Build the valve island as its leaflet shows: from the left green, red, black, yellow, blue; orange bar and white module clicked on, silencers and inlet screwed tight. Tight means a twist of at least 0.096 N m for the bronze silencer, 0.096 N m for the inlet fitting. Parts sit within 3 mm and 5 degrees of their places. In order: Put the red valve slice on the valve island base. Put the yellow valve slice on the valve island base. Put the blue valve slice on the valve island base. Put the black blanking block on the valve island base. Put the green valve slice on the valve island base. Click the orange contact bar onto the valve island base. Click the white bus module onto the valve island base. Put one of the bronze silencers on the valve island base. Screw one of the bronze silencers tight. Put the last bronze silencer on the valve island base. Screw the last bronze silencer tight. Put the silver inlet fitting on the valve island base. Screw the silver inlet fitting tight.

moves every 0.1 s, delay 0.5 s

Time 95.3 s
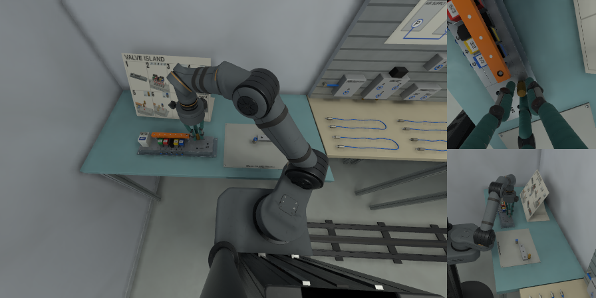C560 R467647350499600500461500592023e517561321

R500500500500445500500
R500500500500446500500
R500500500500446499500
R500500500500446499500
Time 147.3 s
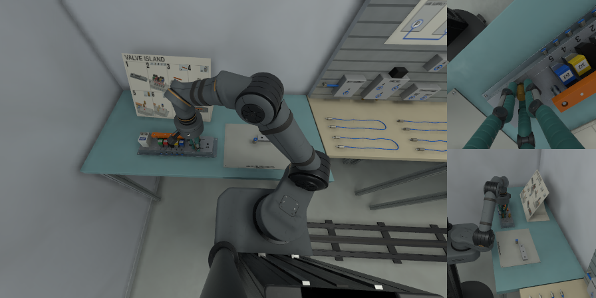C560 R466650337500600500400500504016e518560314

R500499500500520500500
R500499500500515501500
R500499500500510500500
hold
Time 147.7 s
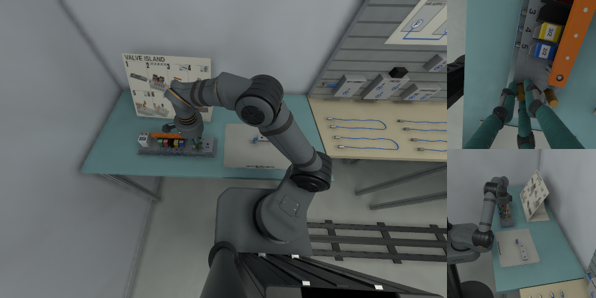C560 R466650337499600500424500565016e519561314

R500499500500503500500
hold
hold
R500500500500501500510
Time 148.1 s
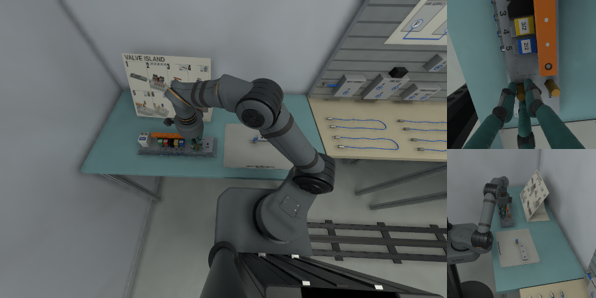C560 R466650337499600500447500585017e519562313

R500500500500501500509
hold
R500500500
hold
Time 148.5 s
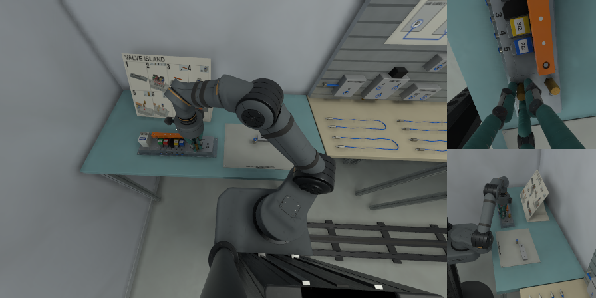C560 R466650337499600500450500587017e519563313

hold
R500493500
R500481500
R501468500501500500500
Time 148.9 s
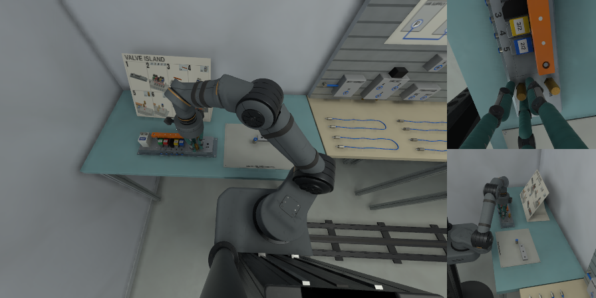C560 R466650337499600500451500587026e519563313

R503456501501498501500
R516456504504490503503
R537469508510478505500
R553482509513467503505
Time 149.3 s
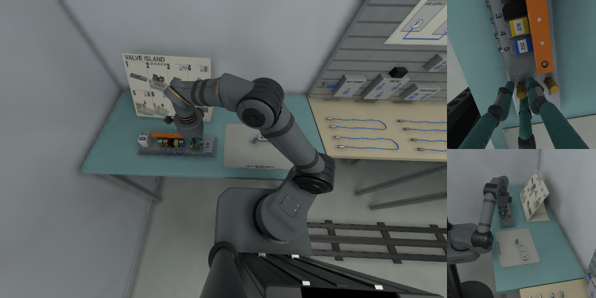C560 R466648337499600500451500587026e519562313

R558490509512460499500
R557498511509456494500
R556503511506454490500
R557506510503453488505
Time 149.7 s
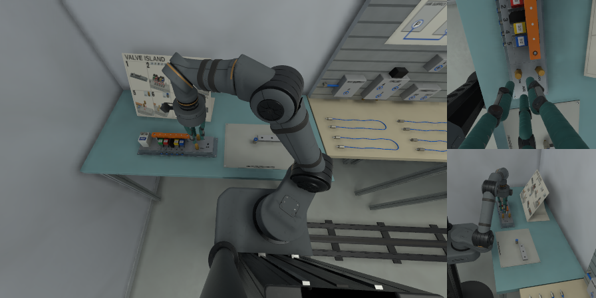C560 R472631338495600505441493581028e526554311

R557509509499452487500
R555514508496454488500
R552519508494458490500
R545522507493465492500
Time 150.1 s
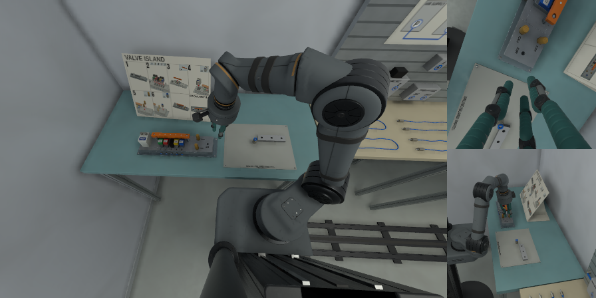C560 R497628343490598518405485529031e550544299

R535523505493474495500
R524522503494482497500
R514518502496489498500
R507511501499495499500
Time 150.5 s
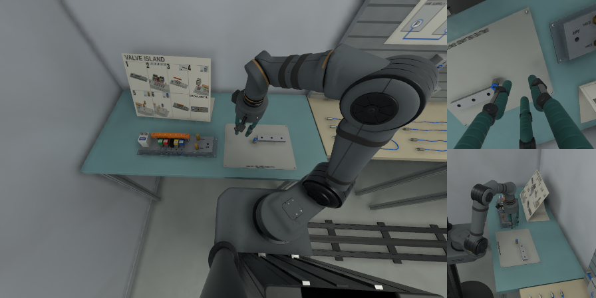C560 R521633347496599511409500459036e561541297

R503504500500498499500
hold
hold
hold
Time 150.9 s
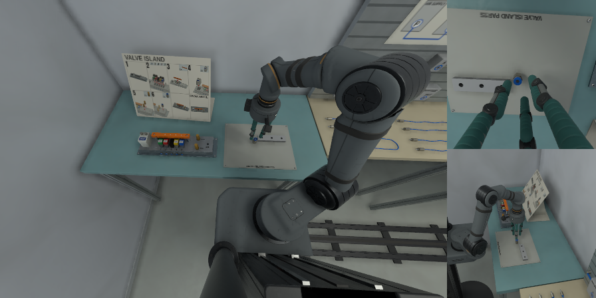C560 R535642350499600501429500429036e563543303

hold
hold
R499501500
hold
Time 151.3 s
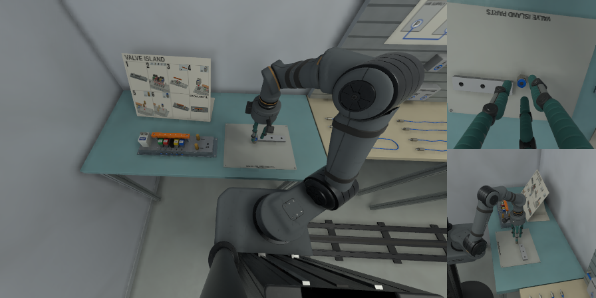C560 R536644350500600500432500427036e563543305

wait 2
R501506500500497500500
R501512499500495501500
R501517499
R500519500500499500500e496508506
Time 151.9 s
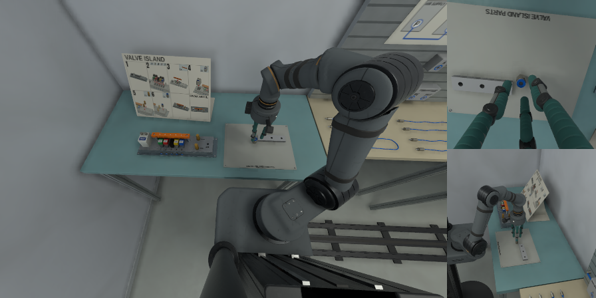C560 R536644350500600500432500427036e563544305

R500517500e496507506
R500512500e498504503
R500506500e499504501
Re500501500
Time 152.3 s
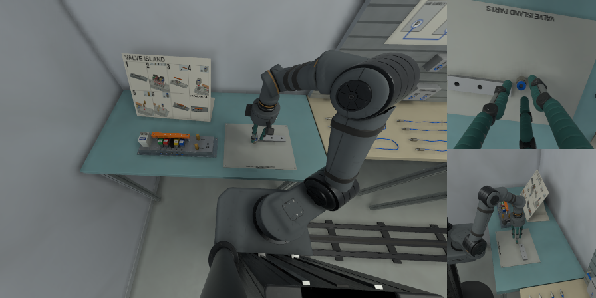C560 R536648350500600500435500424036e562544305

hold
R500500500500500500476
hold
hold
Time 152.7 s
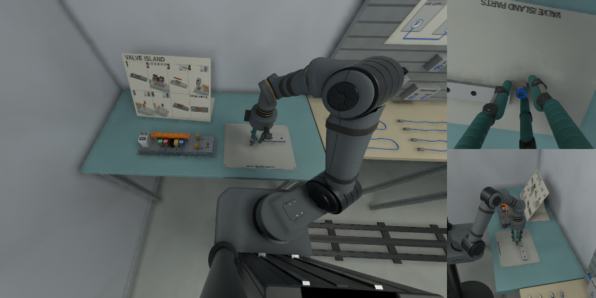C560 R536655350500600500435500424036e561547308

hold
hold
hold
hold
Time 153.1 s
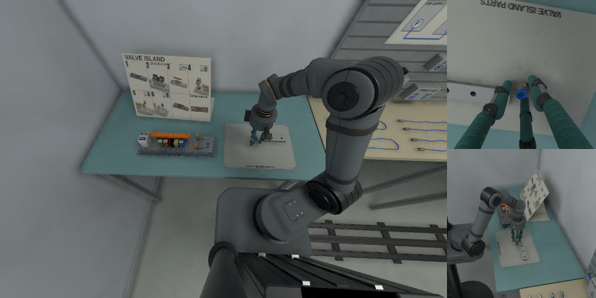C560 R536655350500600500435500424034e561547308

hold
R500500500500500500490
hold
hold
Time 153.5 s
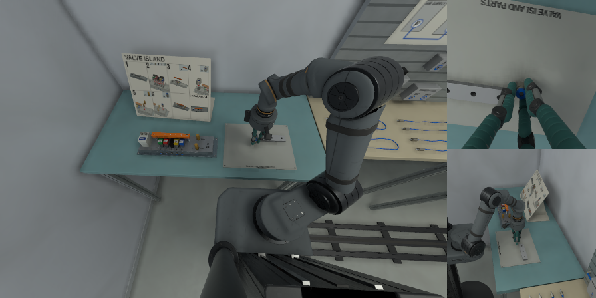C560 R536655349500600500435500424018e561547308

hold
hold
R496489500502494500500
R490478500504485500500
R478475499506472500500
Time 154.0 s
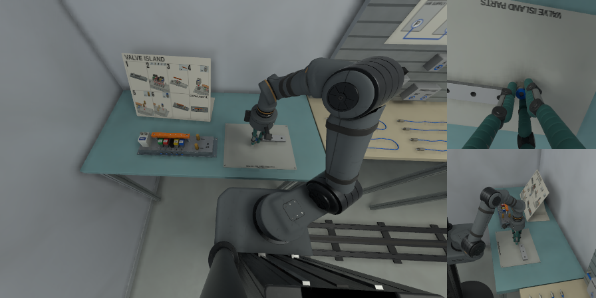C560 R536655350500600500435500424018e561547308

R468478498508461499500
R463484498509455498500
R463489498508452497500
R465492497507451496500
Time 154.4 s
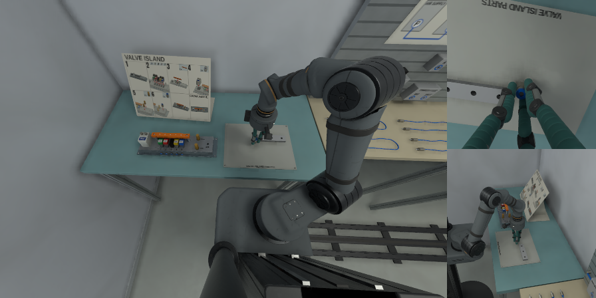C560 R536653349500600501438501422018e561546306

R466494497506452495500
R466496497504452495500
R466498498503451494500
R466499497502451493500
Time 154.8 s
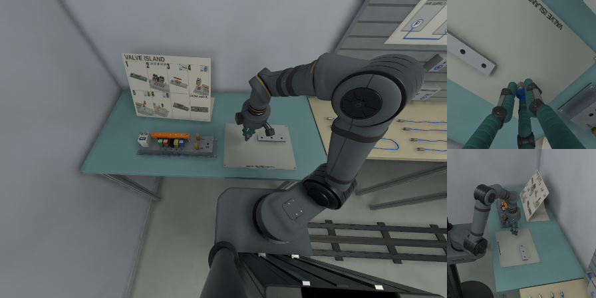C560 R523643349497599513488512401018e560542300

R465500496501452493500
R464501495498453493500
R464503495496455492500
R465506496494461493500e463512521
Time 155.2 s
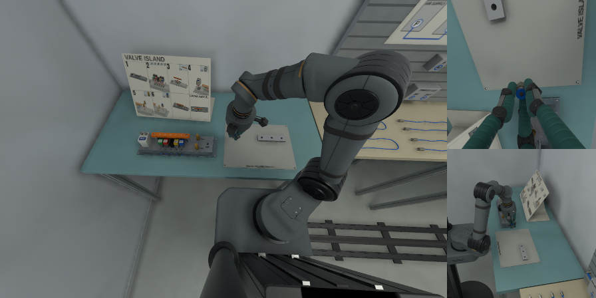C560 R508640347493598518559519422018e555541301

R470508496494469494500e464515519
R480510497495480496500
R489510499497489498500
R496507500499495500500
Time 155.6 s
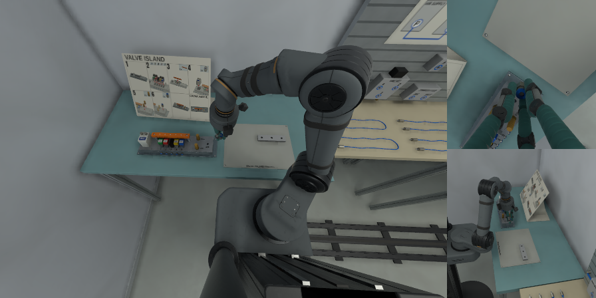C560 R492640345492599513598510483018e544543307

R499502500
hold
hold
hold
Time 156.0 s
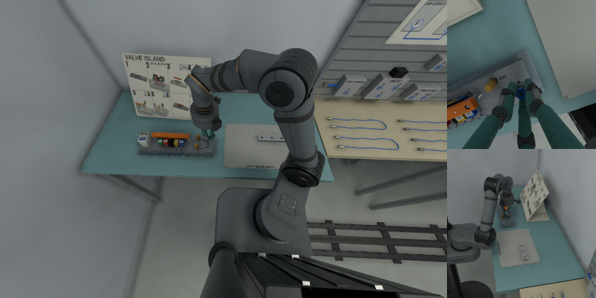C560 R480644343499600501595501530018e529548315

R501503500500500499500
R501505500
R500506501
R500505500
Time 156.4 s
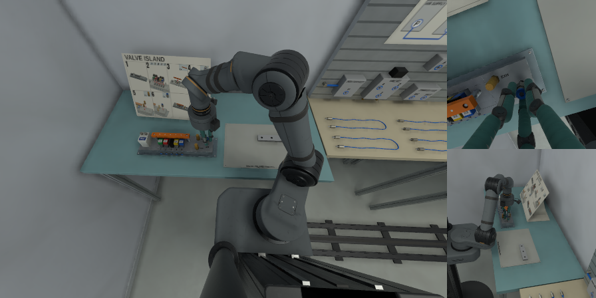C560 R478646343499600500594501534018e527549316

R500505500
R500504500
R500502500
hold
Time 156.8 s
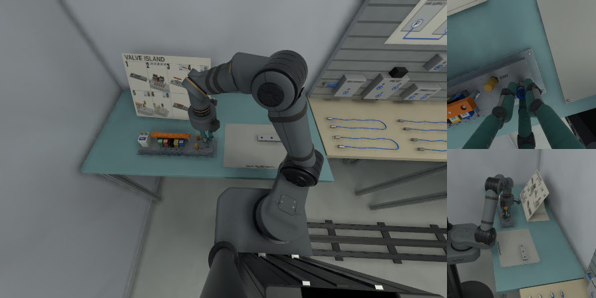C560 R479647343499600500594500534018e526550316

hold
R500502500500507500500
R500502500500518500500
R500502500499534500500
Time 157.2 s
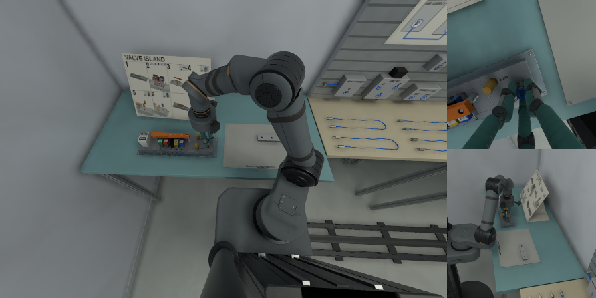C560 R478649343499600500594500534017e525550317

R500502500499547500500
R500502500500554500500
R500502500500555500500
R500502500500555500500e502504500
R500502500500555500500
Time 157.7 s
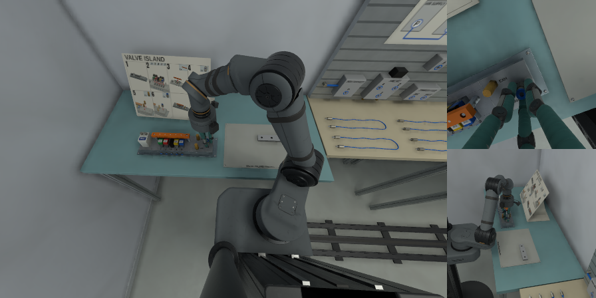C560 R478649343499600500598500522017e525550317

R500502500500555500500
R500502500500555500500
R500502500500555500500
R500502500500555500500
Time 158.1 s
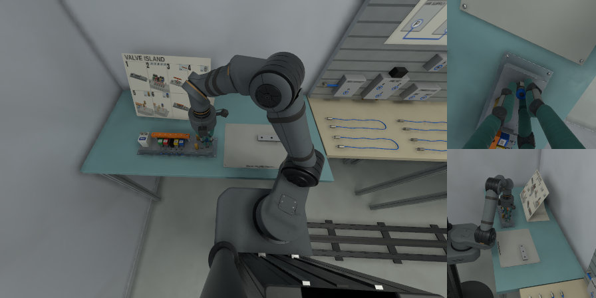C560 R478649343500600500585501448017e525551317

R500501500500555500500
R500501500500555500500
R500501500500555500500e503507497
R500501500500555500500
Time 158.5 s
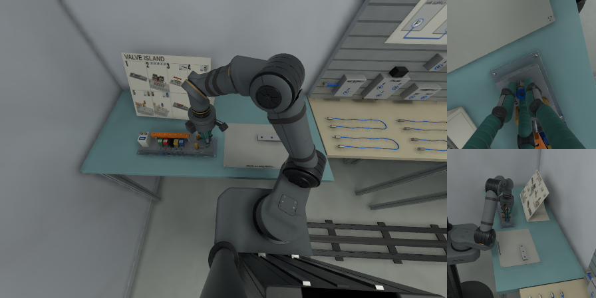C560 R478648343500600500518500402017e526551316

R500501500500555501500
R500501500500554500500
R500501500500554500500
R500501500500555500500
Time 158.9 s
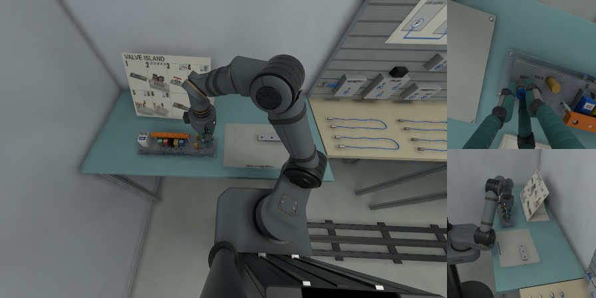C560 R478648343500600500439500421017e526552316

R500501500500554500500
R500501500500554500500e502505498
R500501500500555500500
R500501500500555500500
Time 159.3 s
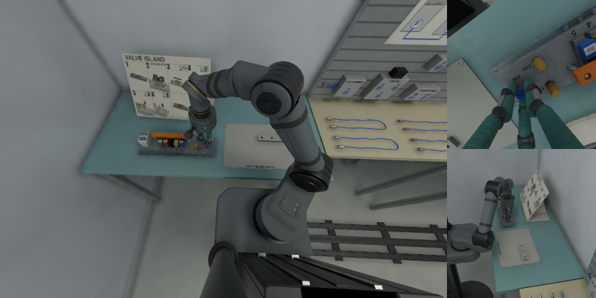C560 R478649343500600500400500492017e527555316

R500501500500554500500
R500501500500554500500
R500501500500554500500e500508498
R500501500500551500510
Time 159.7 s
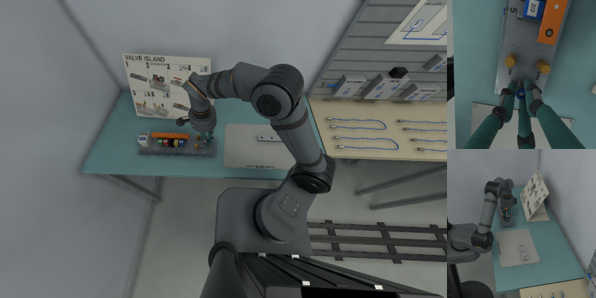C560 R478649343499600500428500569017e527556315

R500501500500531500500
R500501500500511500500
R500500500
R500499500500496500500
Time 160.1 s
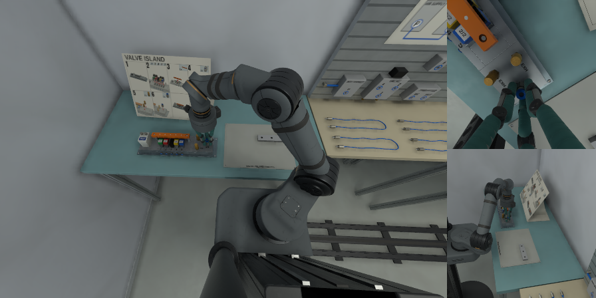C560 R478649343499600500503500600017e527557315

R500500500500477500500
R500501500500457500500
R500500500500449500500
R500499500500448500500
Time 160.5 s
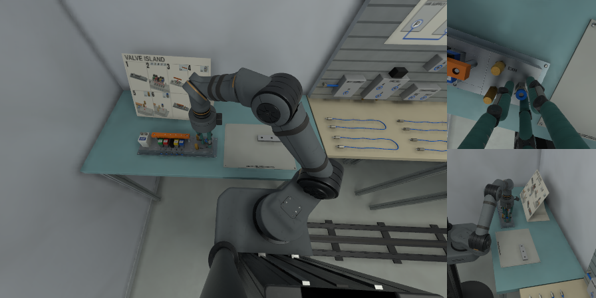C560 R479650343499600500550500587028e528560314

R500500501500448500500
R500500500500448500500
R500500500500448500500
R500500500500447500500
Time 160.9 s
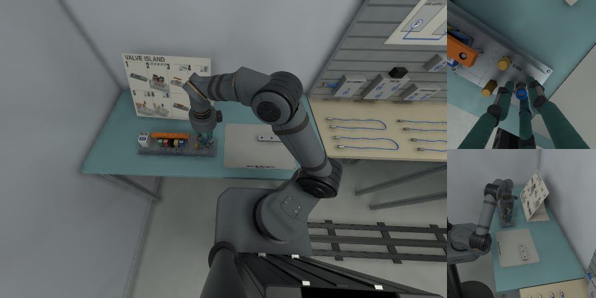C560 R479650343499600500518500598028e528559314

R500500500500447500500e500500500
R500500500500448500500
R500500500500448500500
R500500500500448500500
